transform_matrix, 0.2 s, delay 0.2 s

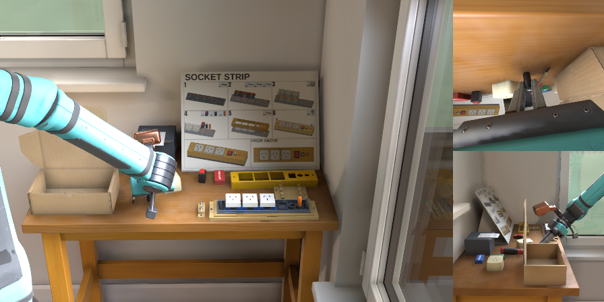R 546 91 36, 41 61 -68, -83 56 0, 14. Base. Camera -410 -989 918, 68 57 -47, 64 -77 0
matrix: -0.381 -0.831 0.406 0.546 -0.565 0.556 0.610 0.091 -0.732 0.003 -0.681 0.036; gripper: 0.014
base: 0.000 0.000 0.000

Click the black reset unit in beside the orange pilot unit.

matrix: -0.485 -0.602 0.634 0.588 -0.435 0.795 0.422 0.035 -0.759 -0.071 -0.648 0.077; gripper: 0.000
